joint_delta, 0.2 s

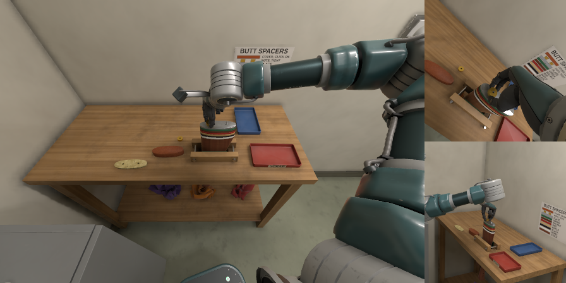R joints 124 50 -122 120 -113 65 -97, 539 -141 999, 2 1 -100, 99 -12 2, 18, tips 14 30 124, 25 63 125, 6 62 125, -10 40 60, -21 40 54. Torso joints 647. Base. Head -18 48. Camera 137 -20 1366, 63 -20 -75, -30 -95 1

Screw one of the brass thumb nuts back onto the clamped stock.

R488409511465540656756485t504511497i498492498m500496499r500500499l500501498 B500500500 E500500
